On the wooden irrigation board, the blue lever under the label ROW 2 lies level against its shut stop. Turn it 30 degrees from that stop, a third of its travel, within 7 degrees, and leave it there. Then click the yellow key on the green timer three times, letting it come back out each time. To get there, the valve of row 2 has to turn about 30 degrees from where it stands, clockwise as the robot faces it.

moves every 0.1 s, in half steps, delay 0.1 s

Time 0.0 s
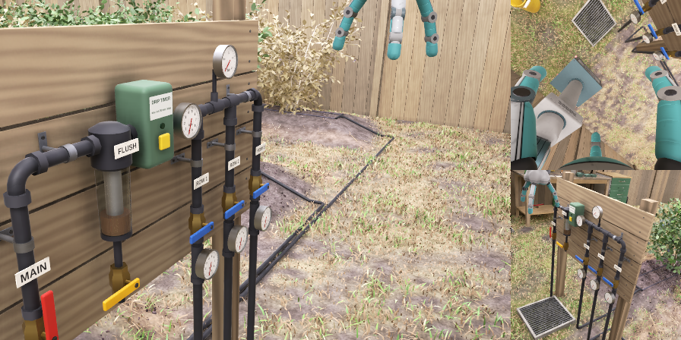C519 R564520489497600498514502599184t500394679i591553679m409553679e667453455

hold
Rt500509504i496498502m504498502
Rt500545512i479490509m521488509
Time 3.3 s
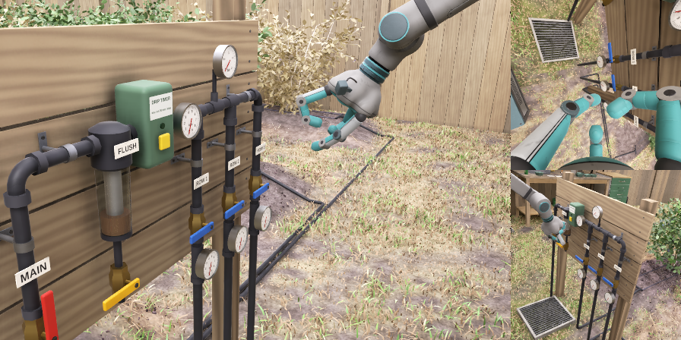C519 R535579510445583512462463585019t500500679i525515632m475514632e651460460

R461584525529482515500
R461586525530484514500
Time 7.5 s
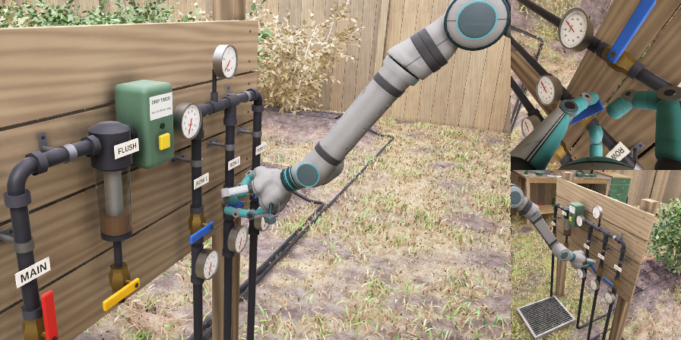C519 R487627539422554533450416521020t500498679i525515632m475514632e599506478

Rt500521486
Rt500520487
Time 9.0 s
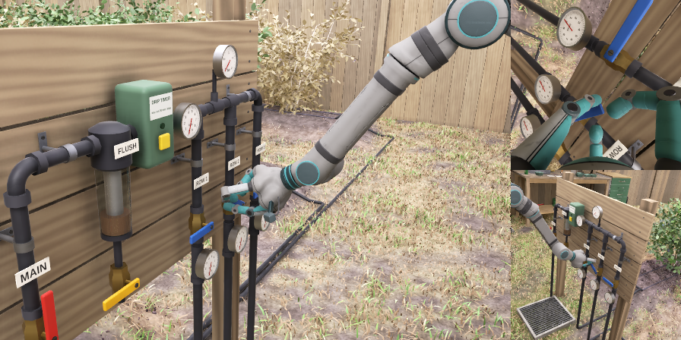C519 R487625539422554533451416521019t500501679i525515632m475514632e599505478

Rt500512492
Rt500512492
R504500499t500512492
R508512494t500512492
R523518483
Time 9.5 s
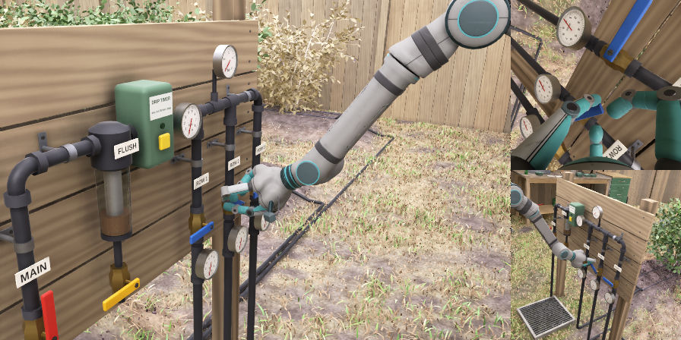C519 R487625539422553533451415521020t500501678i525515632m475514632e599506478

R549514471t500509494
R557496456502502499500
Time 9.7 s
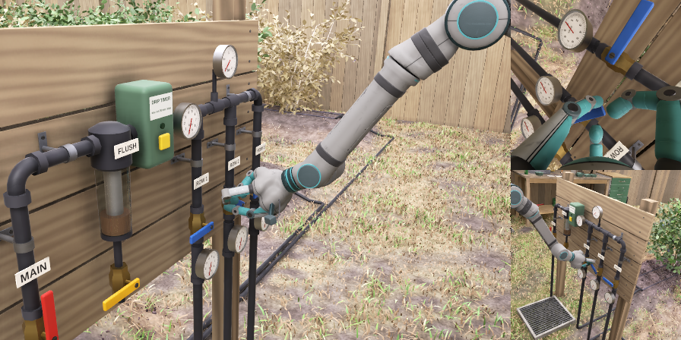C519 R490627537422553533451415521025t500509673i525515632m475514632e600504477

R541470437502504499500t500494504
R516446423502506499500t500490507
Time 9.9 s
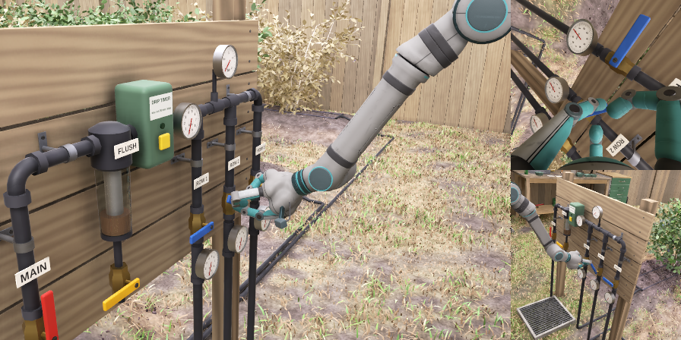C519 R496623529422552535452415520025t500510673i525515632m475514632e603498473

R501436421500506497500t500490506
R489432423499506498500
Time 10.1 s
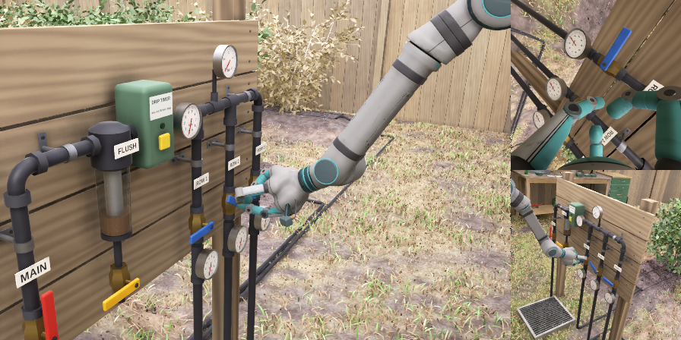C519 R496615521423552537453414521020t500502678i525515632m475514632e606492468

R482432423500504500500
R479432426500504500500
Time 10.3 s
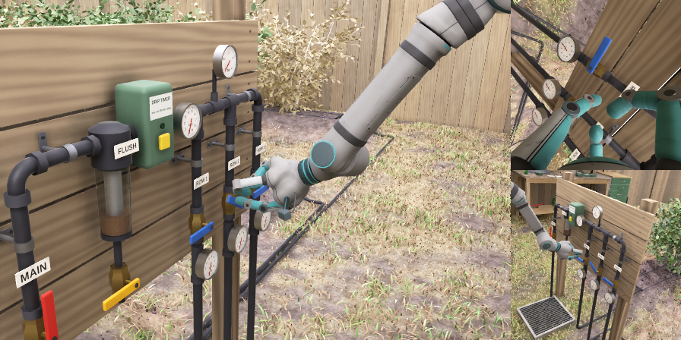C519 R494609515423551538454414522019t500500679i525515632m475514632e608486463

R473430428
R470428428499502498500
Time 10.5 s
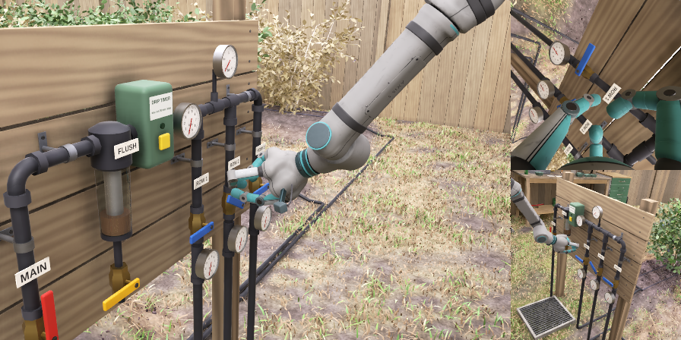C519 R491598505423550540455414522019t500500679i525515632m475514632e610481460

R470430428499504498500
R469430429
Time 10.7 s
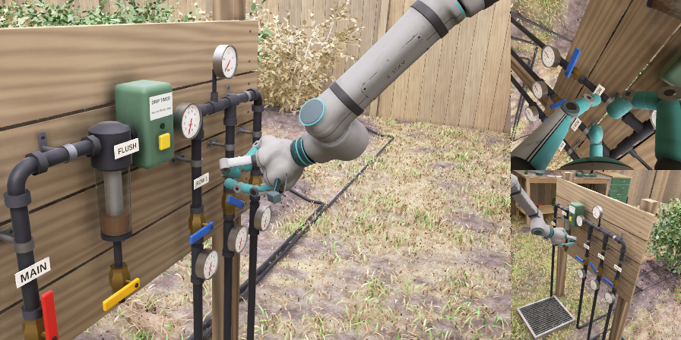C519 R488592499424550541455413523019t500500679i525515632m475514632e611476458

R467430431497502500500
R466428432497502500500
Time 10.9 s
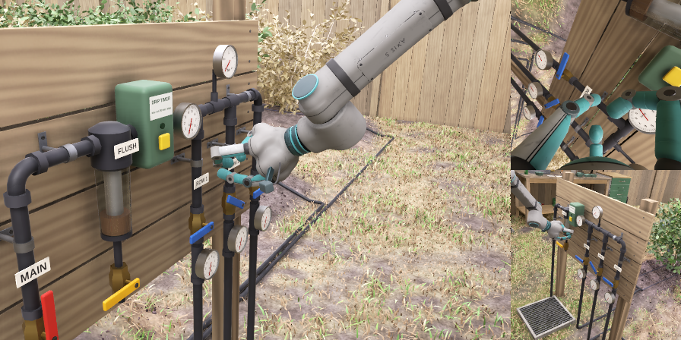C519 R484581490424550542456413524019t500500679i525515632m475514632e613472455

R467428433499502498500
R469436442499502498500
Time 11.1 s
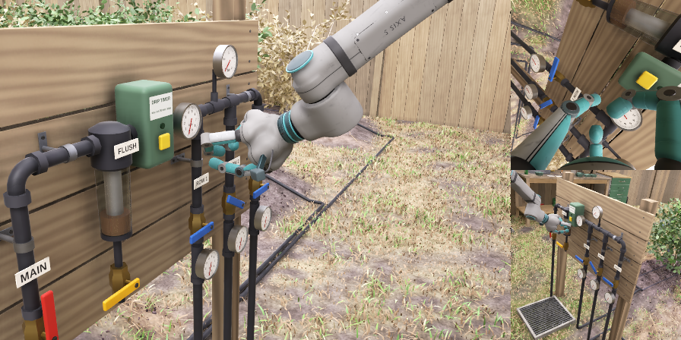C519 R481575484425550543456414524019t500500679i525515632m475514632e614470454

R478454458
R486472475
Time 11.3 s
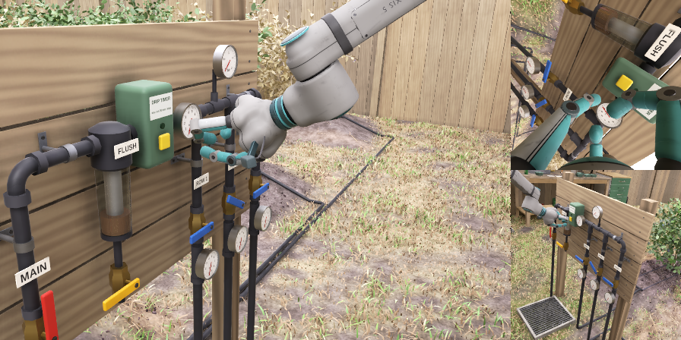C519 R478568478425551543456414525019t500500679i525515632m475514632e614468453

hold
R499498498
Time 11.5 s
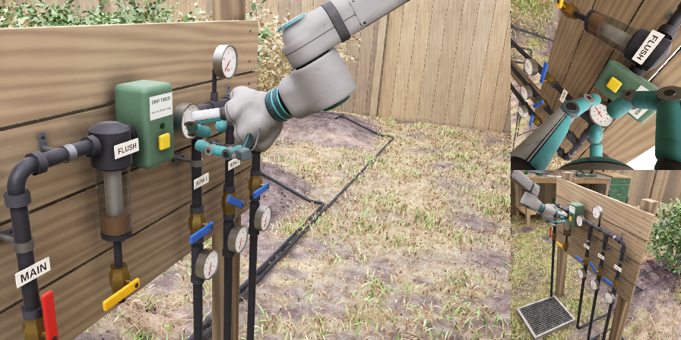C519 R477566476426551543456414525019t500500679i525515632m475514632e614468453

R500500500
hold
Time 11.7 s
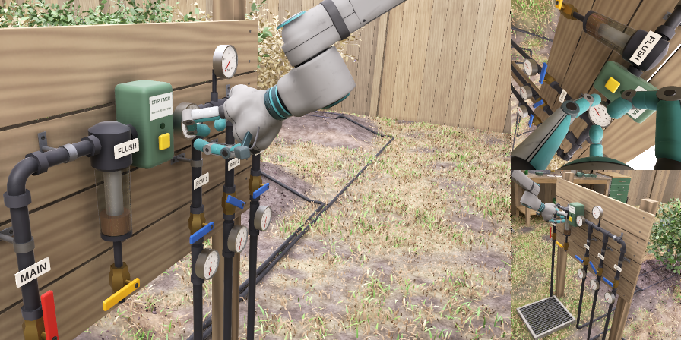C519 R477566476425551543456414525019t500500679i525515632m475514632e614468453

R494500500
R482502497
R469502495
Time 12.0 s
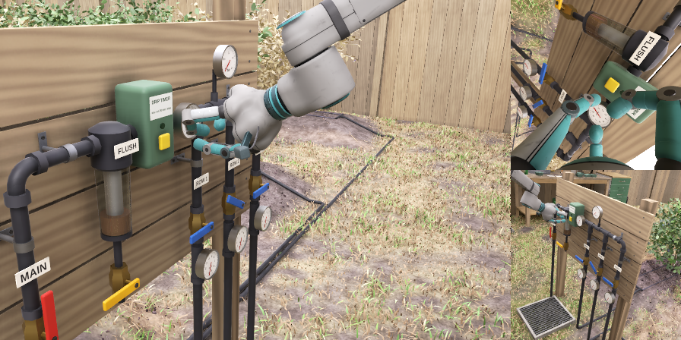C519 R475566476425551543456414525019t500500679i525515632m475514632e613469452

R461502494
R456500498
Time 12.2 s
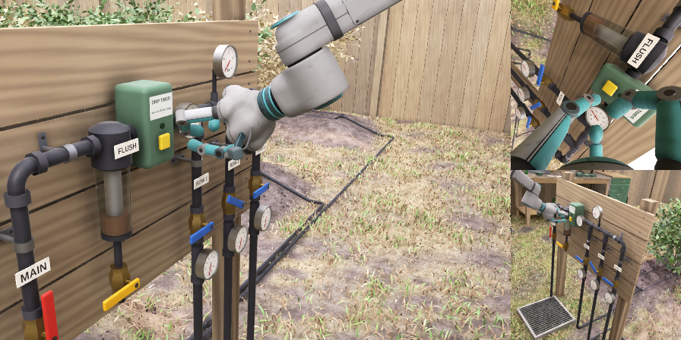C519 R470566475425551543456414525019t500500679i525515632m475514632e610471452

R461500504
R468500509
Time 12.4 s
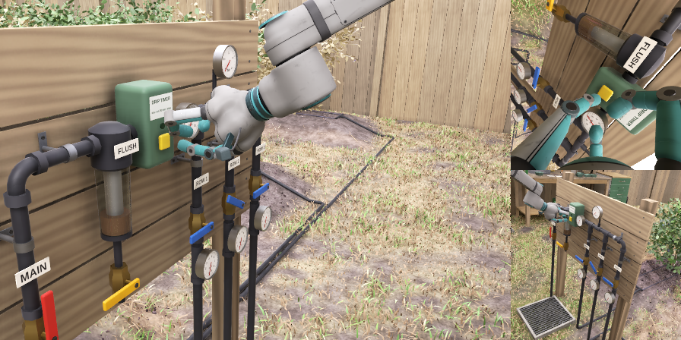C519 R467567475426551543456414525019t500500679i525515632m475514632e606473453

R471500512
R478500511
